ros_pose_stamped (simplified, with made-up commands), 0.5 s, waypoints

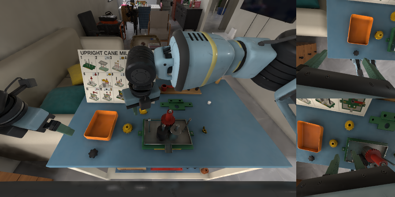R 430 26 168, 11 4 -99, 37 -93 0, 39. L 342 311 185, 16 -2 -99, -18 -98 -1, 110. Base. Head 0 48. Camera 184 0 509, 67 0 -74, 0 -100 0
right_pose: {position: {x: 0.4298, y: 0.0262, z: 0.1683}, orientation: {x: -0.981, y: -0.186, z: -0.056, w: 0.012}}
right_gripper: {position: 0.0387}
left_pose: {position: {x: 0.3418, y: 0.3109, z: 0.1848}, orientation: {x: 0.993, y: -0.089, z: 0.082, w: 0.003}}
left_gripper: {position: 0.1100}
base: {forward: 0.0000, left: 0.0000, turn_left: 0.000}
head: {pan: 0.000, tilt: 0.838}

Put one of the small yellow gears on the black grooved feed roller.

right_pose: {position: {x: 0.4325, y: 0.1049, z: 0.0602}, orientation: {x: -1.000, y: 0.003, z: 0.007, w: 0.004}}
left_pose: {position: {x: 0.3418, y: 0.3108, z: 0.1851}, orientation: {x: 0.993, y: -0.089, z: 0.082, w: 0.004}}
base: {forward: 0.0001, left: -0.0001, turn_left: 0.000}
